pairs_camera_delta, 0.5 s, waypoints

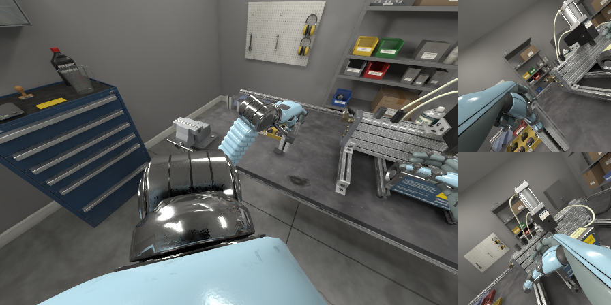R 493 29 420, -52 -41 75, 85 -33 41, 58, tips 16 52 128, 25 126 127, 6 126 127, -11 127 122, -27 130 107. L 225 -86 569, 19 57 80, -69 66 -30, 33, tips 16 -67 127, 25 -116 128, 6 -116 127, -9 -63 59, -22 -62 51. Camera 1380, 0 -73 -68

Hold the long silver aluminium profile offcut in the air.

R: position x=-20 y=-24 z=+48 rotation rx=+11.1 ry=-4.5 rz=+2.2 grip=-1 thumb thumb_x=+0 thumb_y=+0 thumb_z=+0 index index_x=+0 index_y=+0 index_z=+0 middle middle_x=+0 middle_y=+0 middle_z=+0 ring ring_x=+0 ring_y=+0 ring_z=+0 little little_x=+0 little_y=+1 little_z=+0 | L: position x=+114 y=+20 z=-45 rotation rx=+0.4 ry=-1.4 rz=-2.1 grip=-15 thumb thumb_x=+1 thumb_y=-21 thumb_z=-5 index index_x=-2 index_y=+17 index_z=-3 middle middle_x=-1 middle_y=+16 middle_z=-4 ring ring_x=-1 ring_y=-2 ring_z=-1 little little_x=+1 little_y=+0 little_z=+0
